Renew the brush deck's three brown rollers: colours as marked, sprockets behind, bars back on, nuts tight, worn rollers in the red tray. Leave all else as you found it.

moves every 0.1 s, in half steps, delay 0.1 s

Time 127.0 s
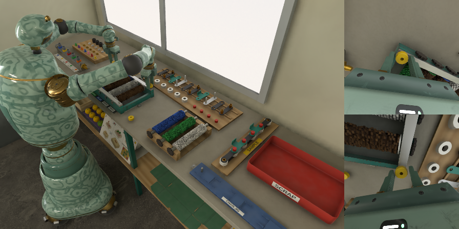C541 R463700550500600501547499588039e454625480 L393701622500600500580500440039e322634618

R498500498500458500500 L500500500500458500500
R498500500500406500500e507520495 L500500500500408500500
R498500498498384500500 L498498500500386500500
R498500498500382500500 L498498500500380500500
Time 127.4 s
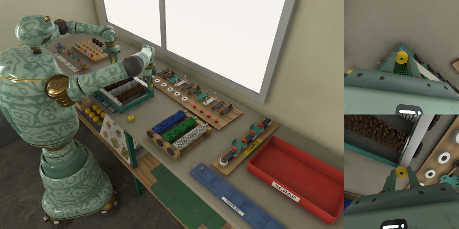C541 R463700550500600500494500600031e455629479 L393701622501600500599499490030e321636618

R498500498500380500500 L498498500500380500500
R498500498500380500500 L498498500500382500500
R498500498498382500500 L496498501500382502500
R498500498498384500500 L496498501498382500500
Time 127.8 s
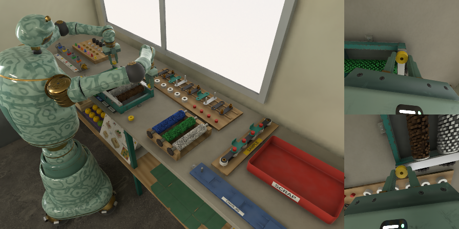C541 R463700550500600500418500557031e457636478 L393701622501600501569499572030e321638618

R498500498500384500500 L496498501498382500500
R498500498500384500500 L496498499498384502500
R498500498500380500500e502524500 L496500499498382502500e500520502
R498500498500382500500 L496500499498384502500
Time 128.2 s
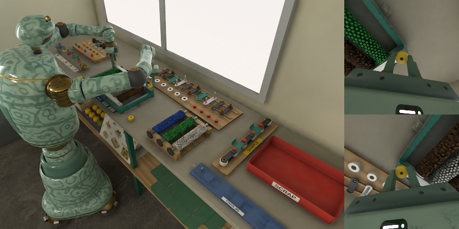C541 R463700550500600501404501471031e458641477 L393701622501600501487499599030e321642619

R498500498500382500500 L496500499498382502500
R498500498500384500500 L495500497498382500500
R498500498498384500500 L495500497498384500500
R498500498500382500500 L495500497498382500500
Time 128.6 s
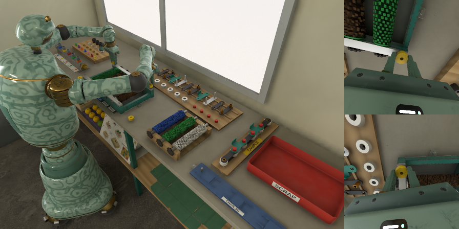C541 R463700550500600500462500407031e458647477 L393701622501600501414500552030e321645619

R498502498500382500500 L497500496498382500500
R498502498500382500500 L497500496496382501500
R498502498500382502500 L497500496496382499500
R496502501500382500500 L497500496498382500500
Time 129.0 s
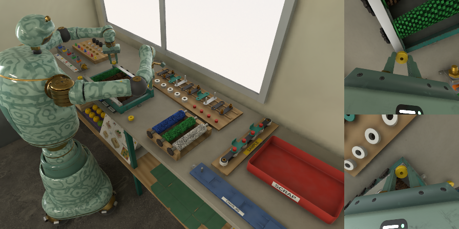C541 R463700549500600500549500413031e457653478 L393701622500600501406500465030e321649619

R496502501500384500500 L497500496498384500500e502528498
R496502501500382502500 L499500496498384500500
R496502501500380502500 L499500496498382500500
R496502501500390502500 L499500496500390500500
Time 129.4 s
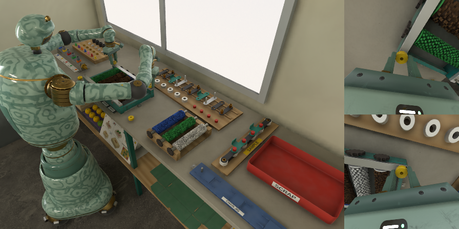C541 R463700549501600500599499483030e456659479 L393701622500600501468501405030e321654618

R496502501500432502500 L499500496498430500500
R496502501500476502500
hold
hold
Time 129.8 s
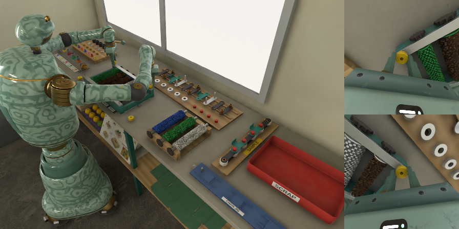C541 R463700549501600500599499514030e456661479 L393701622500600501498501400030e321656618

R500500500500500500500
hold
hold
hold
R500500500500500500500 L500500498500500500500
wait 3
R500500500500510500510 L500500498500508500510
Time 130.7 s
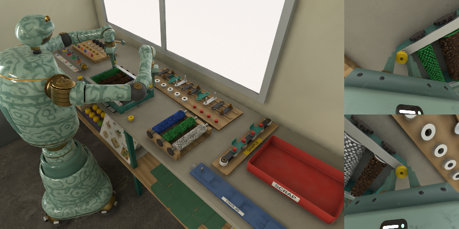C541 R463700549501600500599499515030e456661479 L393701622500600501499501400030e321656618

R498500500500552502509 L500500498500550500509
R496500501500596502500 L500500498500596500500
R496500499500616500500 L498496500500616498500
R498498498500616498500 L498498500500616500500
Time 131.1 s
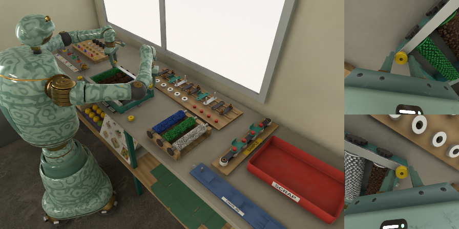C541 R463700550500600500594500467039e457657478 L393701622500600500452500412039e321653619

R500498498500618498500 L500498500500618500500
R500500498500618500500 L500498500500618498500
R500498500500618500500 L498498500502616498500
R500498500500616500500 L498498498502616500500
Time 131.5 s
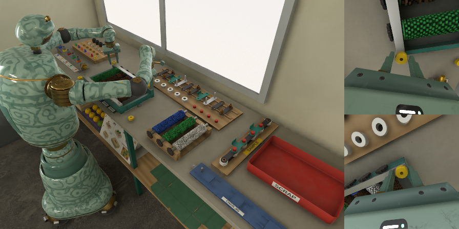C541 R463700549500600500533500406039e458651477 L393701622500600500402500482039e320648619

R498498500500618500500 L500498498500618500500
R500498498500618500500 L500500498500618500500
R500498498500616500500 L500498500500616498500
R500498498500618500500 L500498500500618498500
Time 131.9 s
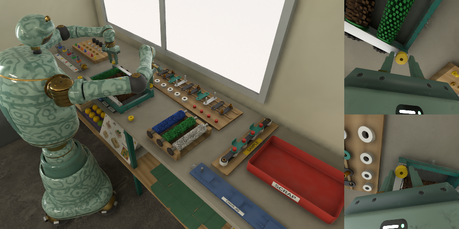C541 R463700550500600500447500415039e458646477 L393701622500600500425500566039e321643619

R500498500500618500500 L498498500502618500500
R500498500500616500500 L498498500502616500500
R500498498500616500500 L500498498500618500500
R498498498500616500500 L500498498500616500500
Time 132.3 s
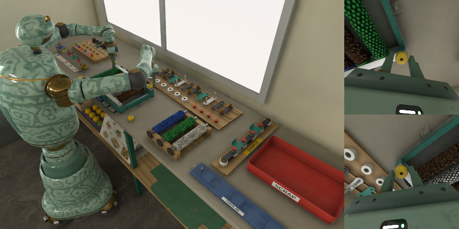C541 R463700550500600501401500489039e458640477 L393701622500600500505500600039e321640618

R498498500500618500500e495466505 L500500500500616500500
R498498500500618500500 L498500500500618500500
R500498500500618500500 L498498500500618498500
R500500498500616500500 L500498498500616498500
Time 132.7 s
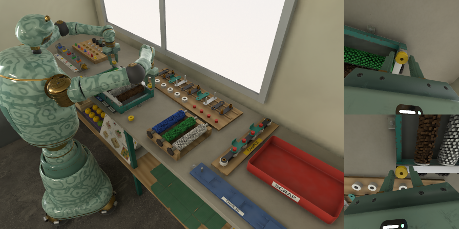C541 R463700550500600500429500571039e456633478 L393701622500600500581500559039e321637618

R500498498500618500500 L500498500500618500500
R500498498500616500500 L498498500500618500500
R500498500500618500500 L498498500502620500500
R500498500500612500500e488466512 L500498498502612500500
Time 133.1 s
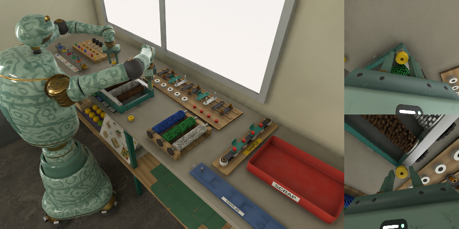C541 R463700549500600500511500599039e455628480 L393701622501600500597499474039e321634618

R500498498500572500500 L500500498500572500500
R500498498500522500483 L500500498500522500483
R498498500500458500500 L500498500500458500500
R498498500500406500500 L500498500500408500500
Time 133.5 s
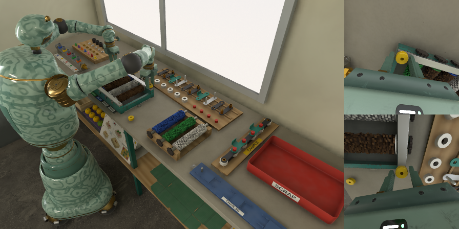C541 R463700549500600500547500588031e454625481 L393701622501600500580500440031e322634618

R498498498500386500500 L498498500500386500500
R498498498500384500500 L498498500500382500500
R498498498500384500491 L498498500498382500500
R498498498500382500500 L498498500498382500500
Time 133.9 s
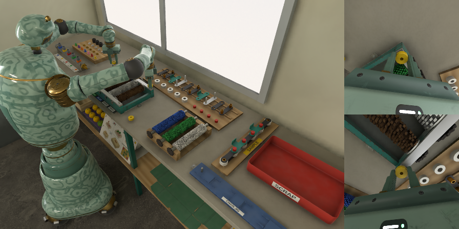C541 R463700550500600500465500594030e456632479 L393701622500600500598500520031e321636618

R498498498500380502500 L496498501500380500500e494516503
R498498498500382502500 L496498501500380500500
R498498498500384500500 L496498501500382500500
R498500498500384500500 L496498499500384502500
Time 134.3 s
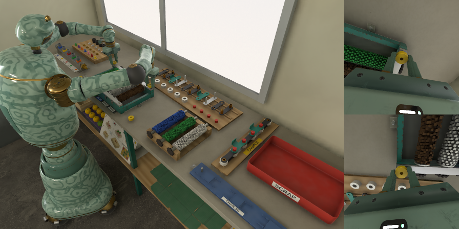C541 R463700550500600500405500530030e457639478 L393701622501600500544499590031e321639618

R498500498500384502500 L496498499498384502500
R498500498500382502500e502522498 L496498499498382500500
R498500498500382502500 L496498499498380500500
R498500498500380500500 L495498497498380500500
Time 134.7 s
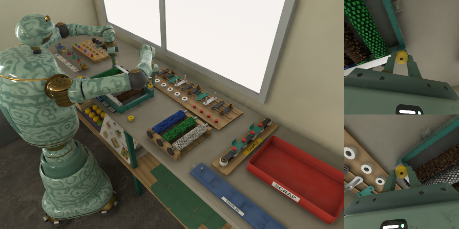C541 R463700550500600500417501445030e458644477 L393701622501600501458500591031e321642619

R498500498500382500500 L495498497498384500500
R498500498500384502500 L497498496498384500500e498524500
R498500498500382502500 L497498496498382500500
R498500498500382500500 L497498496498380500500
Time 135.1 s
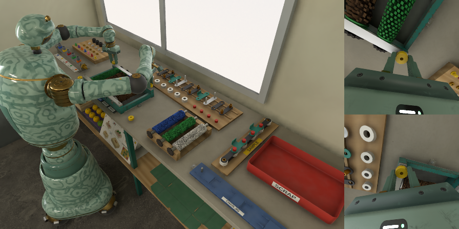C541 R463700550500600501491501400030e458650477 L393701622500600501403500525031e321647619

R498500498500382500500 L497498496498382500500
R496500501500384500500 L497498496498384498500
R496500501500382500500 L497498496498382498500
R496500501500382500500 L497498496498382500500
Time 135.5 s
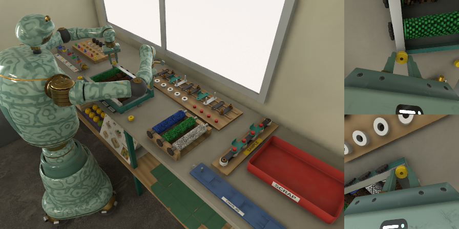C541 R463700549500600501572500431030e457656478 L393701622500600501420501439031e321651619

R496500501500382500500 L499498496498382500500
R496500501500390500500 L499498496498392500500
R496500501500430500500 L499498496498432500500
L500498498498476498500
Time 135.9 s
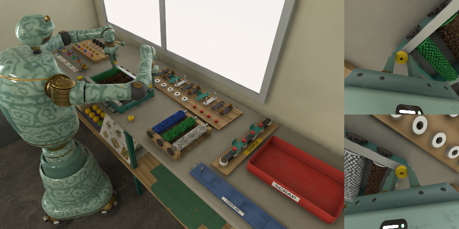C541 R463700549500600500600500506030e456661479 L393701622500600501490501400031e321654618

R496500501500496500500
hold
L500498498500502500500
hold
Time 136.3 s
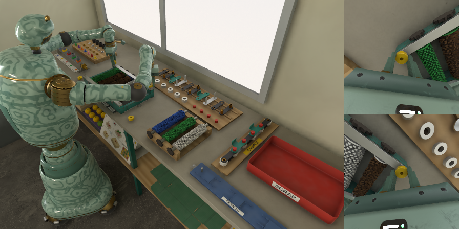C541 R463700549500600500599500511030e456661479 L393701622501600501495501400031e321655618

R496500501500510500510 L500498498500508500510
R496500501500550500509 L500498498500550500508
R496500501500594500500 L498498498500594500500
R498498498500616500500 L498498500500614500500
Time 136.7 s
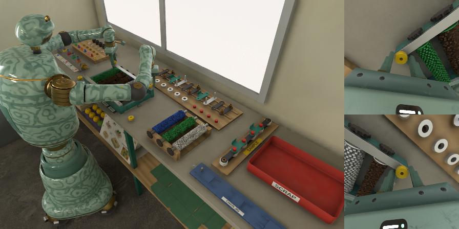C541 R463700550500600500599500485039e456658478 L393701622500600500469501405039e321652618

R500498498500618500500 L500498500500616500500
R500498498500618500500 L500498500500618500500
R500498500500618500500 L498500498500618498500
R500498500500618498500 L498500498500618498500
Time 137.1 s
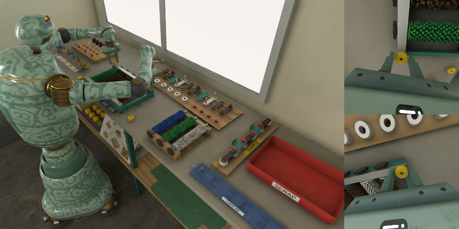C541 R463700549500600501550501413039e457653477 L393701622500600500407500464039e321648619

R500498500500616498500 L498498500502616500500
R500498498500616500500 L500498500502616500500
R500498498500618500500 L500498500500620498500
R498498498500618500500 L500498500500618500500
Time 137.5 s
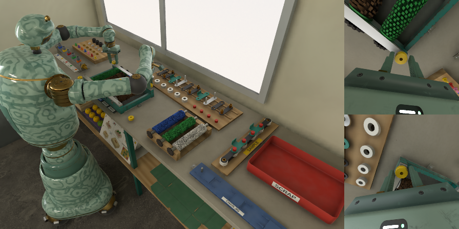C541 R463700549500600500463500407039e458647477 L393701622500600500414500551039e321644619

R498498500500618500500 L498498500502616500500
R500498500500618500500 L500498498500618498500
R500498498500618500500 L500498498500618500500
R500498498500616500500 L498498500500616500500
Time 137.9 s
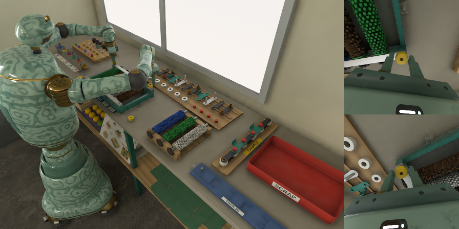C541 R463700550500600500404500471039e458641477 L393701622500600500486500599039e321640618

R500498500500618500500e496468503 L498498500500618500500
R498498500500618500500 L500498500500618498500
R498498500500616500500 L500500498500616498500
R500498498500616500500 L498500498502618500500
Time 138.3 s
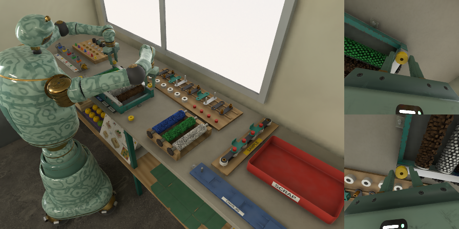C541 R463700550500600500417500556039e457635478 L393701622501600500568500573039e321637618

R500498498500618500500 L500498498502618500500
R500498498502618500500 L500498500500616500500
R500498500500618498500e489464508 L500498500500618500500
R500498500500616500500 L498498500500618500500
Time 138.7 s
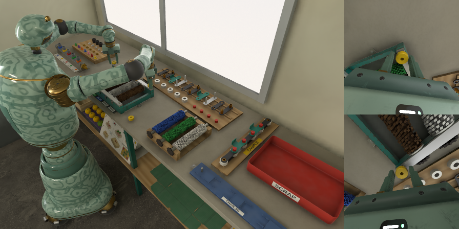C541 R463700549500600500493500600039e455628480 L393701622501600500600499492039e321634618

R500498500500610500500 L498500500500610500500
R498498498500570500500 L500498498500570500500
R500498498500520500483 L500498498500522500483
R500498498500458500500 L500498498500458500500
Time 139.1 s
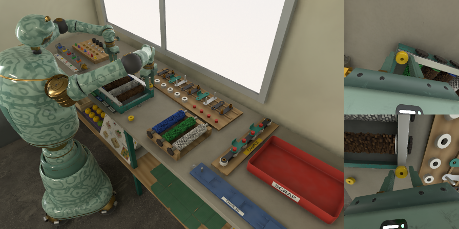C541 R463700549500600500554500584039e454624481 L393701622500600500575500433036e322633617

R498498500500408500500 L498498500500406500500
R498498498500386500500 L498498500500388500500
R498500498500380500500 L498498500500382500500
R498500498500382500500 L498498500500382500500
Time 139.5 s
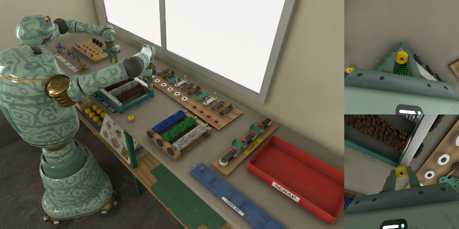C541 R463700550500600500489500599031e456631479 L393701622501600500600499495031e321635618

R498500498500384500500e505522495 L498498500500382500500
R498500498500382502500 L498498500498380500500e496518503
R498500498500382502500 L496498501498382500500
R498500498500382500500 L496498501498382500500
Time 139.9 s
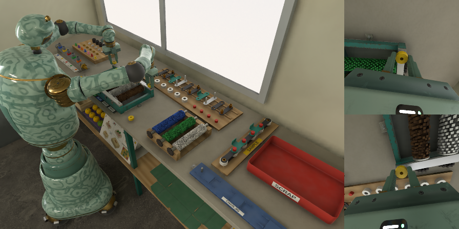C541 R463700550500600500415500553031e457636478 L393701622501600500566499575031e321638618

R498500498500384500500 L496498499498382502500
R498500498500382502500 L496498499498382502500
R498500498500384500500 L496498499498384500500
R498500498500382500500 L496498499498382500500
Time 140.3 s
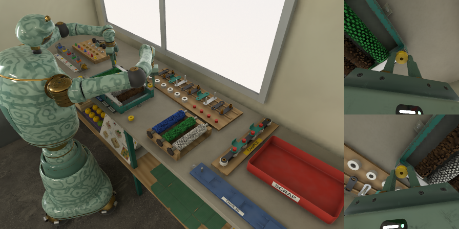C541 R463700550500600500405501468031e458643477 L393701622501600501483499599031e321641619

R498500498500382500500 L496498499498382500500
R498500498500382500500 L495498497498380500500
R498500498500382500500 L495498497498382500500
R498500498500382500500 L497498496498382500500e498526500
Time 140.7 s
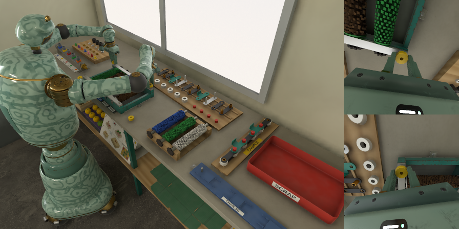C541 R463699550500600501466501406031e458649477 L393701622500600501413500548031e321644619

R498500498500382500500 L497498496498382500500
R498500498500382500500 L497498496498382498500
R498500498498380500500 L497498496498380498500
R498498500498382500500 L497498496498382498500
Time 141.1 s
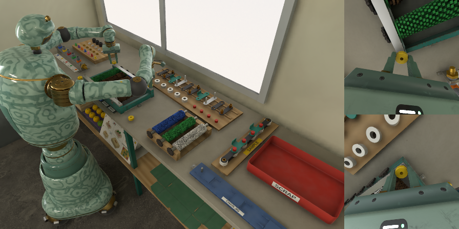C541 R463699549500600501552500415031e457655478 L393700622500600501408501462031e320649619

R496496501500382500500 L497496496498382500500
R496496501500382500500 L499494496498384502500
R498496500500390502500 L500494498498392502500
R498496500500434502500 L500496498500434500500
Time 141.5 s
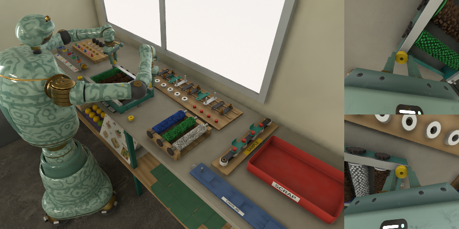C541 R463699549501600500599499488031e456660479 L393700622500600501472501404031e321653618

R496496501500478500500 L500498498500476498500
hold
hold
R499476494
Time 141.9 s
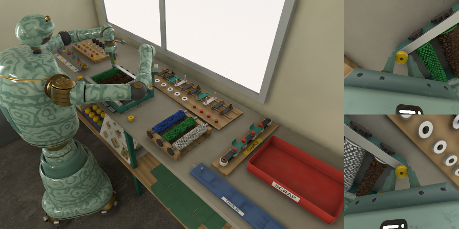C541 R463699549501600500600499507031e456660479 L393700622501600500492501400031e321654618

R503458481502502502500 L500496498
R516468451500506502500 L504476501500502500500
R532490420500508502500 L516460510498502502500
R538504407500508502500 L545474525
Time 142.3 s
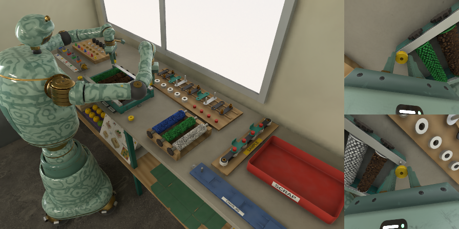C541 R465693542500600501600500505031e459657469 L394696623501600500491500400031e323651618

R534514411500508502500 L567502540
R526540433498508500500 L561538539
R517568453 L543568529
R508582474 L521586517504498497500
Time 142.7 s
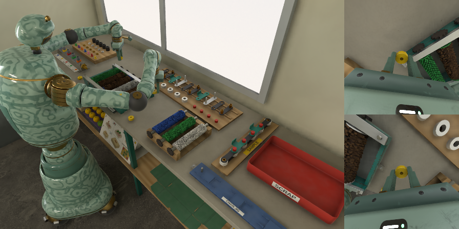C541 R472700525499600501600501499031e459662455 L406700630499600498491498400031e338652611

R501582492 L505586505
R498564500 L500568500
R498542500 L500544500
R500520498 L498520498
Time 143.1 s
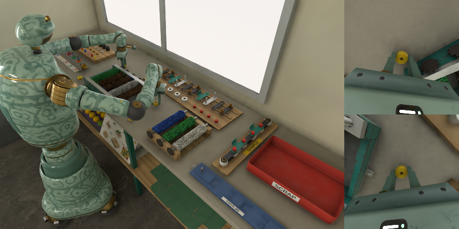C541 R473715524499600500600501499031e456670453 L407716631500600500492500400031e339660609

R498506498500502500517 L498506498500500500517
hold
R500500500500500500500
R500498500
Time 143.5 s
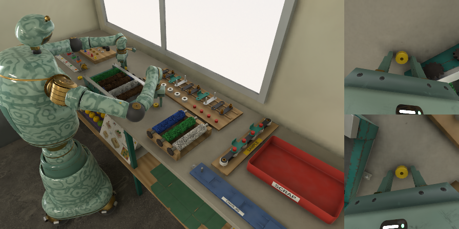C541 R473717523499600500600501498048e456670453 L407718631500600500492500400048e339661609

hold
hold
hold
R500470500 L500474500
R502438500 L500446500
